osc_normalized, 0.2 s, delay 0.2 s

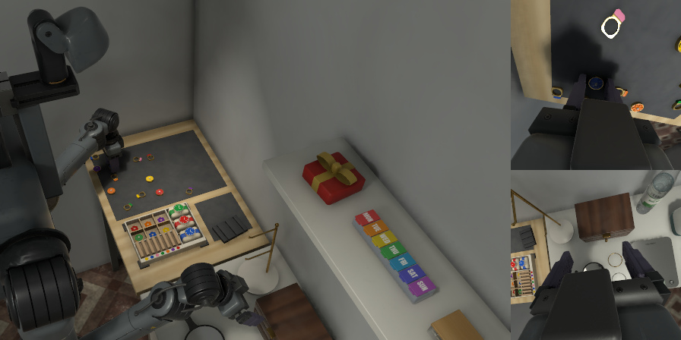R 441 -270 283, 59 0 -81, 0 -100 0, 94. L 335 527 15, 0 0 -100, 8 -100 0, 37. Base. Camera 86 -762 1382, 38 57 -73, 88 -46 10

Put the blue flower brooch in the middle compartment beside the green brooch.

[0.000, 0.000, 0.000, 0.000, 0.000, 0.000, -1.00, -0.001, 0.001, 0.017, 0.000, 0.000, 0.000, 0.51, 0.000, 0.000, 0.000]
